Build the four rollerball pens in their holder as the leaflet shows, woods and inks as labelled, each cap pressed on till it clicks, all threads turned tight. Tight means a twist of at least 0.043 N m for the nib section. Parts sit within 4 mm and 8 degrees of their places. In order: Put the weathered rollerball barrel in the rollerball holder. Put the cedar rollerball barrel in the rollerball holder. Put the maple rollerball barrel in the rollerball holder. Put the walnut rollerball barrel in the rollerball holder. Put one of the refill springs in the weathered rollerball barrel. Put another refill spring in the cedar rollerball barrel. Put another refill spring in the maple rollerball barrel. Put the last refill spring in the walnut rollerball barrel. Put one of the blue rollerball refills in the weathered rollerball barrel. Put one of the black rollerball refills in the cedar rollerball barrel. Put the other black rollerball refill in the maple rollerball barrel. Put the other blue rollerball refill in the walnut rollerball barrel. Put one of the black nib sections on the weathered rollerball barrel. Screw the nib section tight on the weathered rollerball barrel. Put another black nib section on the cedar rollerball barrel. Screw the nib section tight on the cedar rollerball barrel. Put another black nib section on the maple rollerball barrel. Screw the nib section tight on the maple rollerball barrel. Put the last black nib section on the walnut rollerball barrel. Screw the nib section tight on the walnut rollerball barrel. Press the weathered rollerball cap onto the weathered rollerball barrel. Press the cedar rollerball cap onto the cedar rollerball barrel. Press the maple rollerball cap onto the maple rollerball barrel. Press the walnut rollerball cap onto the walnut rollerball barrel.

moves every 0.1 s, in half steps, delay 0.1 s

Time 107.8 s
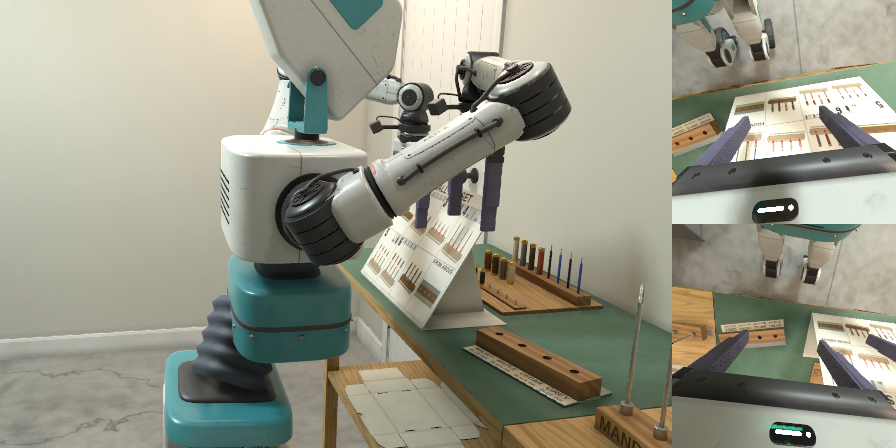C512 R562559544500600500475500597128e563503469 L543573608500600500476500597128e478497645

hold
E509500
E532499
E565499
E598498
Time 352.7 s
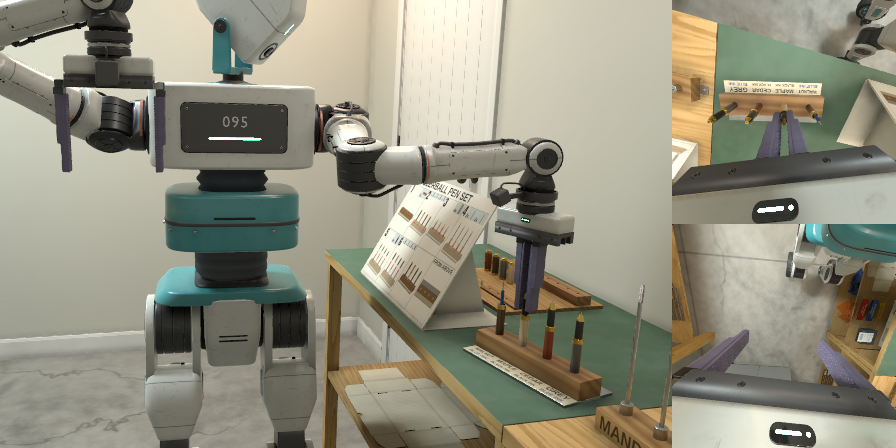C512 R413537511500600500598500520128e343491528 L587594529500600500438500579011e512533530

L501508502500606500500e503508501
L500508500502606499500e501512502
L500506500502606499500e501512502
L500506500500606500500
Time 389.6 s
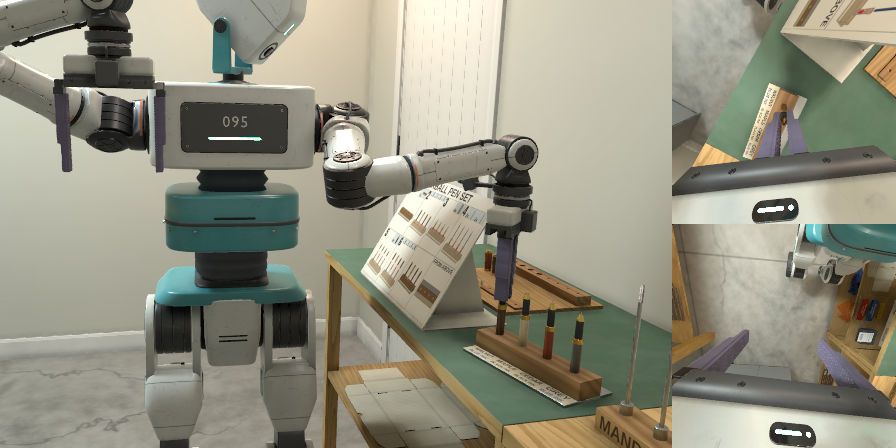C512 R413537511500600500598500520128e343491528 L580594542500600500560500580011e507540531

L500506500500604500500
L500506500500604500500
L500506500500606500500
L500506500500606500500
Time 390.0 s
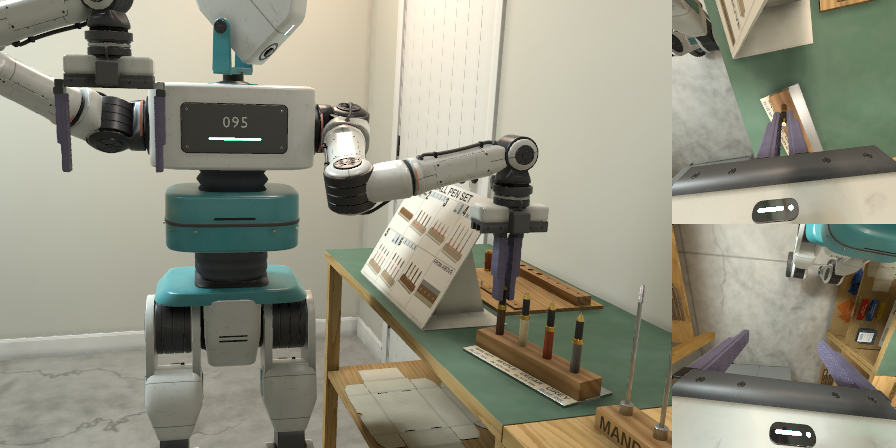C512 R413536511500600500598500520128e343491528 L580594542500600500599500513011e507542531

L500506500500604500500e498500501
L500506500500604500500e497486497
L500506500500606500500
L500506500502600499510
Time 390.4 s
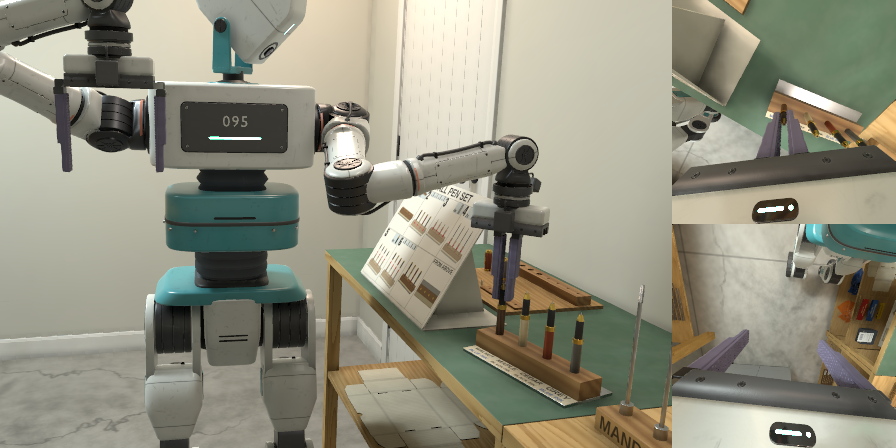C512 R413536511500600500598500520128e343491528 L580594542500600500579500439011e508543531

L500506500500562500500
L500506500500522500500
hold
L500502500500492500500
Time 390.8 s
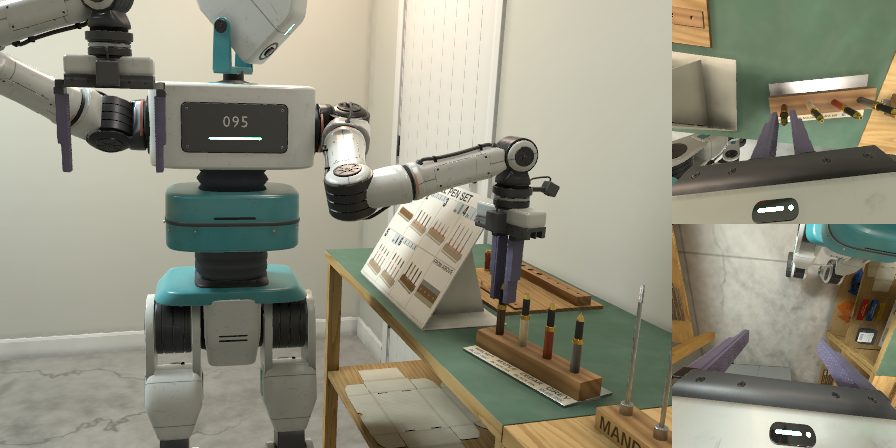C512 R413537511500600500598500520128e343491528 L580595542500600500551500414021e508545532

L500500500500454500500e499486496
L500498500500414500500
L500498500500398500500
L502498499500394500500
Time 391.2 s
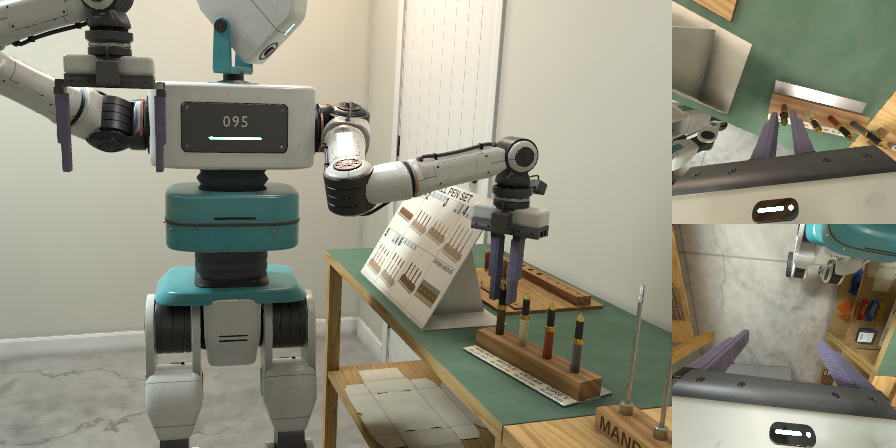C512 R413536511500600500598500520128e343491528 L580595542500600500583500444021e507543531

L500498500500394500500
L500498500500394500500
L500498500500394500500e496480495
L500498500500394500500
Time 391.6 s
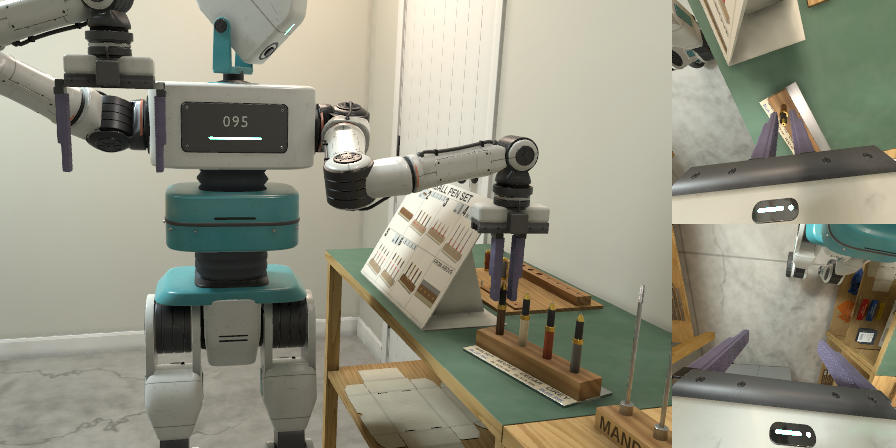C512 R413536511500600500598500520128e343491528 L580595542500600500598500521021e507540531

L498498501500392500500
L500500500500392500500
L500500500500394500500
L500500500500394500500
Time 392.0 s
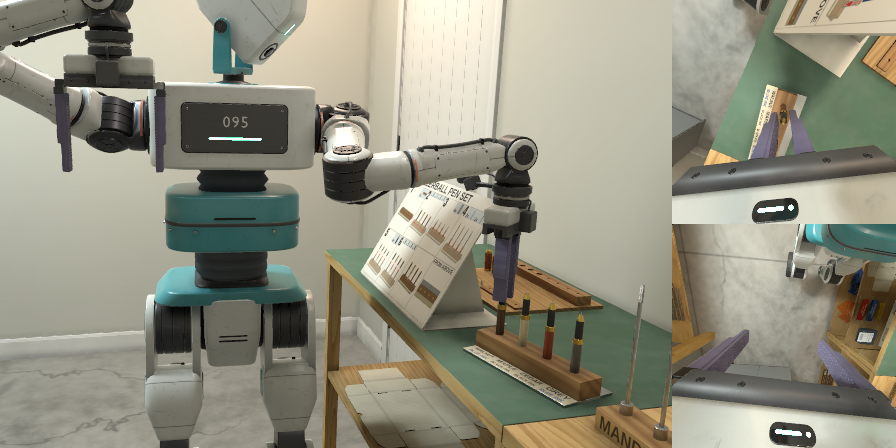C512 R413536511500600500598500520128e343491528 L580594542500600500551500586021e506537530

L500500500500394500500
L500500500500394500500e499486498
L500500500500394500500
L500500500498394501500
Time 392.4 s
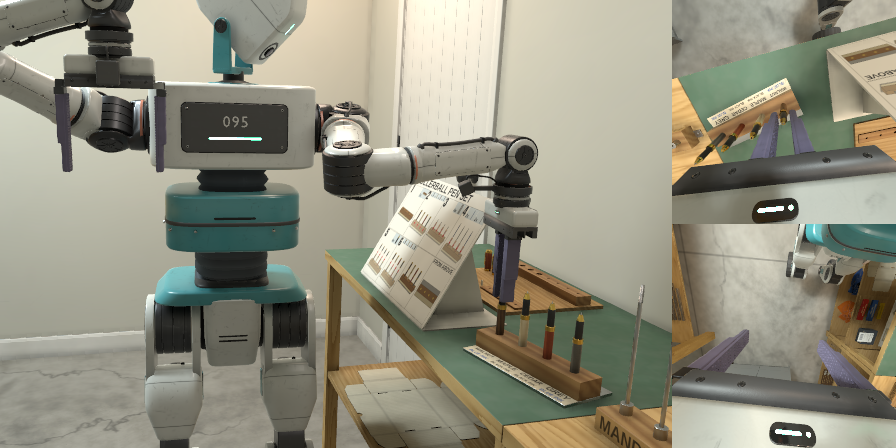C512 R413536511500600500598500520128e343491528 L580594542500600500473500596021e506535530

L500500500498394501500
L500500500500392500500
L500500500500392500500
L500500500500394500500e499486498
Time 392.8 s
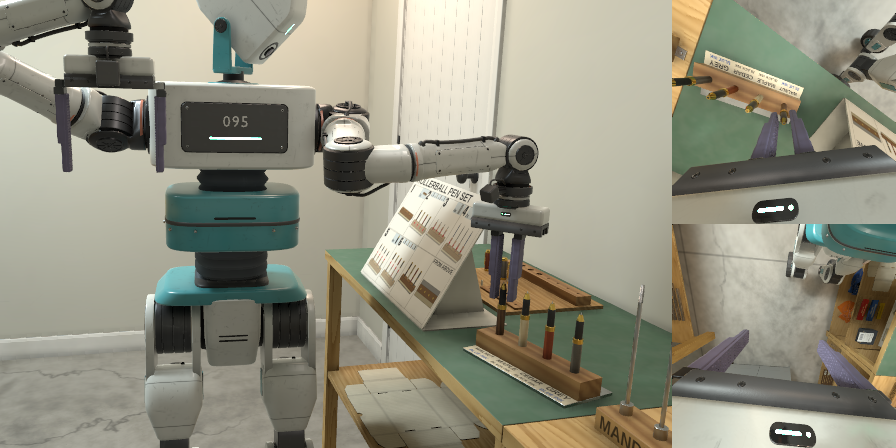C512 R413536511500600500598500520128e343491528 L580594542500600500411500546021e506533529

L500500500500394500500
L500500500500394500500
L500500500500394500500
L500500500500394500500
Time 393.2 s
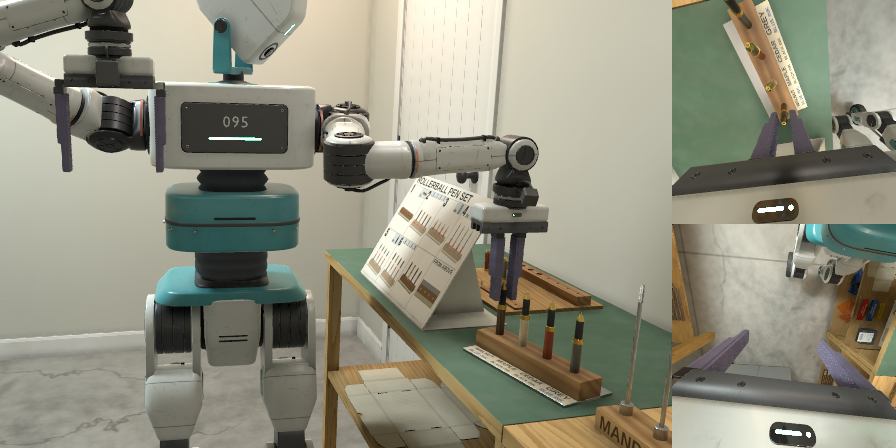C512 R413536511500600500598500520128e343491528 L580595542500600500405500468021e506531529

L500500500500394500500
L500500500500392500500
L500500500500392500500e497488499
L500500500500402500500
